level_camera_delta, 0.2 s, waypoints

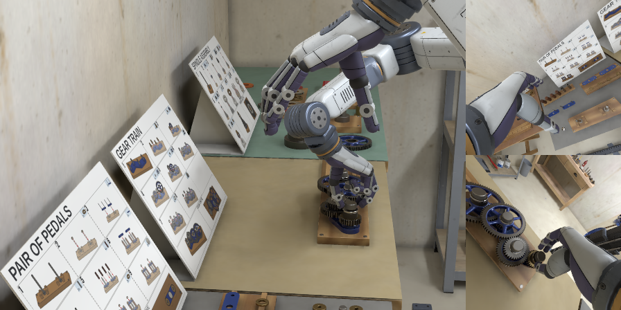R 238 642 1515, 0 100 0, 98 0 22, 29, tips 15 25 124, 24 68 126, 7 69 125, -10 40 66, -22 39 60. L 101 269 880, 0 100 0, 99 0 -13, 96, tips 15 12 123, 21 -106 124, 4 -106 125, -13 -107 122, -28 -104 102. Base. Camera 727, -1 33 94, 100 2 0

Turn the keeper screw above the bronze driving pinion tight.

R500500499500500500484t500509500i500494500m500490500r500500500l500500500 L500500499 B500500500
